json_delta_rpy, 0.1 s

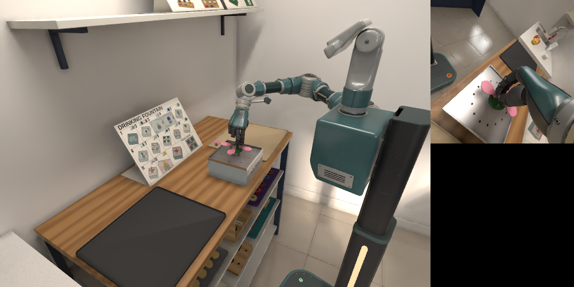R 460 11 1043, 5 2 -100, -42 91 -1, 0, tips 15 41 124, 24 53 125, 7 54 125, -10 40 66, -21 39 59. Base. Camera -127 785 1565, 61 -63 -48, -73 -68 -3

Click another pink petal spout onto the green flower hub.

{"arm": {"thumb": {"thumb_x": 1.0, "thumb_y": 2.1, "thumb_z": -1.7}, "middle": {"middle_x": -1.0, "middle_y": 1.2, "middle_z": -0.9}}}
